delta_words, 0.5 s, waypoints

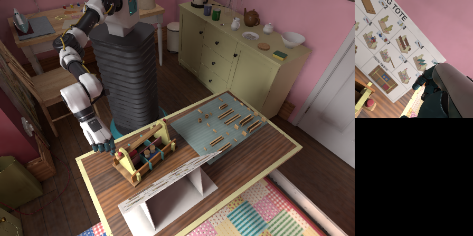R -247 682 463, -3 100 -6, 73 -2 -69, 34, tips 15 13 124, 15 80 126, 7 44 74, -10 40 64, -21 39 59. Base. Camera 966, 2 74 67, 100 -3 0

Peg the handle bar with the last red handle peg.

R left 4 up 11 near 7 tipaway 0 open 1t500500500i500500500m500500500r500500501l500500500 B500500500
